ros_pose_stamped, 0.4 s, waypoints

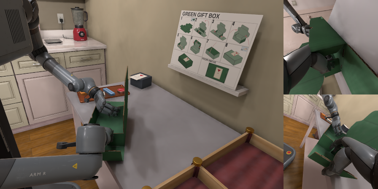R 425 -102 43, 0 18 -98, 1 98 18, 76, tips 17 0 123, 28 93 124, 6 93 124, -17 94 121. L 448 168 37, 87 5 -49, -6 100 0, 0, tips 18 -39 122, 24 -53 125, 6 -52 124, -13 -50 120. Base. Camera 559 -602 529, 2 89 -45, 100 0 4
right_pose: {position: {x: 0.4253, y: -0.1022, z: 0.0431}, orientation: {x: 0.005, y: 0.996, z: 0.089, w: 0.000}}
right_gripper: {position: 0.0759}
right_thumb: {thumb_x: 0.0172, thumb_y: 0.0004, thumb_z: 0.1234}
right_index: {index_x: 0.0278, index_y: 0.0927, index_z: 0.1243}
right_middle: {middle_x: 0.0056, middle_y: 0.0930, middle_z: 0.1245}
right_ring: {ring_x: -0.0168, ring_y: 0.0937, ring_z: 0.1209}
left_pose: {position: {x: 0.4485, y: 0.1684, z: 0.0372}, orientation: {x: -0.025, y: 0.862, z: 0.017, w: 0.506}}
left_gripper: {position: 0.0000}
left_thumb: {thumb_x: 0.0178, thumb_y: -0.0392, thumb_z: 0.1222}
left_index: {index_x: 0.0240, index_y: -0.0533, index_z: 0.1249}
left_middle: {middle_x: 0.0056, middle_y: -0.0516, middle_z: 0.1238}
left_ring: {ring_x: -0.0128, ring_y: -0.0500, ring_z: 0.1205}
base: {forward: 0.0000, left: 0.0000, turn_left: 0.000}

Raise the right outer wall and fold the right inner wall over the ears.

right_pose: {position: {x: 0.4248, y: -0.0738, z: 0.0589}, orientation: {x: 0.005, y: 1.000, z: 0.010, w: -0.003}}
right_gripper: {position: 0.0616}
right_thumb: {thumb_x: 0.0180, thumb_y: 0.0027, thumb_z: 0.1238}
right_index: {index_x: 0.0274, index_y: 0.0922, index_z: 0.1243}
right_middle: {middle_x: 0.0056, middle_y: 0.0925, middle_z: 0.1244}
right_ring: {ring_x: -0.0167, ring_y: 0.0940, ring_z: 0.1211}
left_pose: {position: {x: 0.4484, y: 0.1675, z: 0.0304}, orientation: {x: -0.033, y: 0.857, z: 0.019, w: 0.514}}
left_thumb: {thumb_x: 0.0200, thumb_y: -0.0627, thumb_z: 0.1115}
left_index: {index_x: 0.0230, index_y: -0.0362, index_z: 0.1169}
left_middle: {middle_x: 0.0056, middle_y: -0.0452, middle_z: 0.1208}
left_ring: {ring_x: -0.0128, ring_y: -0.0467, ring_z: 0.1187}
